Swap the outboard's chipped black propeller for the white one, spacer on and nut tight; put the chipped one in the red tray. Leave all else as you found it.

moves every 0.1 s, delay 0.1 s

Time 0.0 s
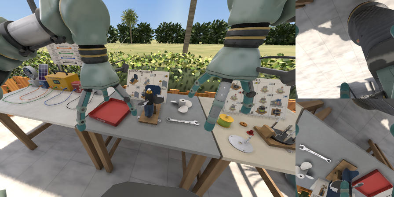C531 R545540306500600500401500510142t500418647i571541647m429541647e605509285 L468548313500600500599500490142t500582647i571459647m429459647e402512304

R500499499 L500499499
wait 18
B503499501
B511498504
B522495508
B533493512
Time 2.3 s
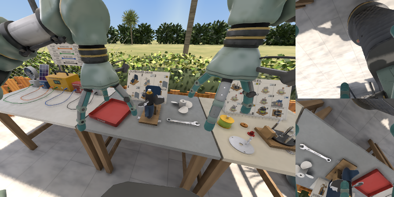C531 R545540307500600500401500510142t500418647i571541647m429541647e605509285 L468548314500600501599500490142t500582647i571459647m429459647e403512305

B542491515
B548490518
B551489519
B552489520
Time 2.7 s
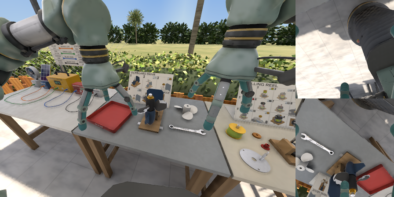C531 R545540307500600500401500510142t500418647i571541647m429541647e604509281 L468548314500600500599500490142t500582647i571459647m429459647e402512303

B550489519
B546490517
B539492514
B530494511
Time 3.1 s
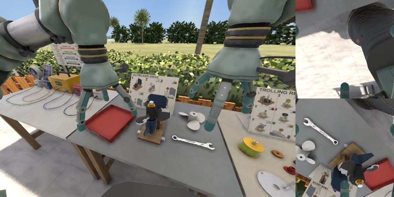C531 R545540306500600500401500510142t500418647i571541647m429541647e604509281 L468548313500600500599500490142t500582647i571459647m429459647e402512302

B519496507
hold
hold
hold
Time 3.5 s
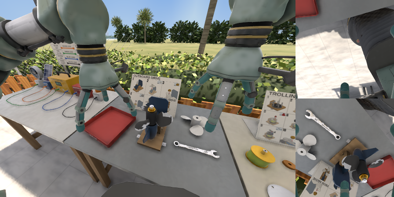C531 R545540305500600500401500510142t500418647i571541647m429541647e605509283 L468548312500600500599500490142t500582647i571459647m429459647e402512303

hold
hold
hold
hold
